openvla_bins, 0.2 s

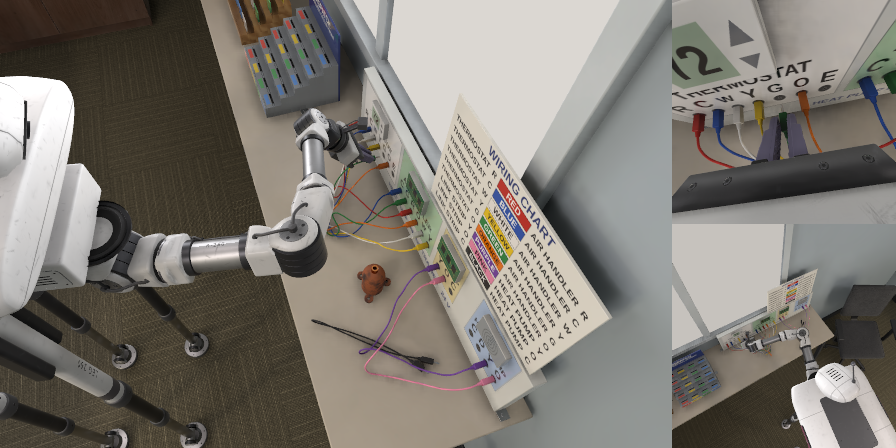R 85 -182 1252, 64 20 74, 32 81 -50, 11. Base. Camera 1850, 0 -53 -85

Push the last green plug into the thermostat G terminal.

131 126 129 128 129 129 0 128 128 128
